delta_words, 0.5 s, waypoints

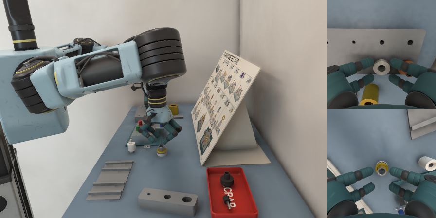R -37 380 800, 0 100 0, -91 0 42, 28, tips 19 -22 109, 19 22 109, -19 22 109, -19 -22 109. L -90 397 1240, 0 100 0, 1 0 100, 27, tips 18 22 109, 19 -22 109, -19 -22 109, -19 22 109. Base. Camera 423, -2 31 95, 100 8 0

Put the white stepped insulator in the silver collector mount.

R left 1 away 1 cw 1 open 1t500500500i500500500m500500500r500500500 L down 1 tipaway 0 close 12t500493500i500507500m500507500r500493500 B500500500
